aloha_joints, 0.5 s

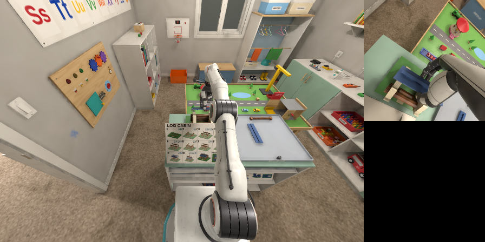R joints 3 63 35 -29 95 -31, 768 -22 177, -58 1 -82, 82 -2 -58, 51, tips 21 30 177, 33 102 178, 9 103 178, -15 61 79, -31 60 72. Torso joints 577. Base. Head 0 48. Camera 22 156 842, 67 0 -74, 0 -100 0
[0.057, 1.106, 0.612, -0.509, 1.665, -0.534, 0.37, 0.021, 0.030, 0.177, 0.033, 0.102, 0.178, 0.009, 0.103, 0.178, -0.015, 0.061, 0.079, -0.031, 0.060, 0.072, 0.577, 0.000, 0.000, 0.000, 0.001, 0.837]

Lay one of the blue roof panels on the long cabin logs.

[0.052, 1.097, 0.675, -0.478, 1.593, -0.500, 0.26, 0.022, 0.045, 0.174, 0.033, 0.095, 0.177, 0.009, 0.096, 0.176, -0.015, 0.062, 0.079, -0.031, 0.060, 0.072, 0.577, 0.000, 0.000, 0.000, -0.001, 0.836]
